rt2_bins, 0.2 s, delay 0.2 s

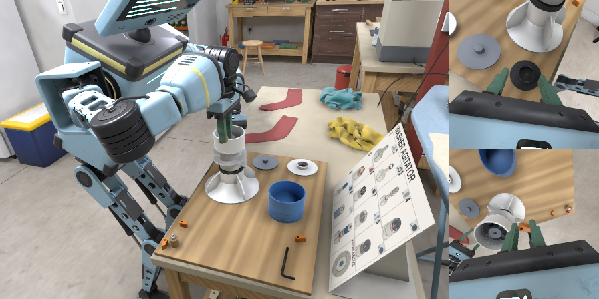R 440 -167 1029, 1 -1 -100, -12 -99 1, 24. L 371 118 826, 23 -66 -72, -95 -33 0, 62. Camera 698 -890 1443, -29 81 -51, 95 31 -5

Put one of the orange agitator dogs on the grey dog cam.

0 116 150 123 127 127 157 210 128 128 128 128 128 128 111
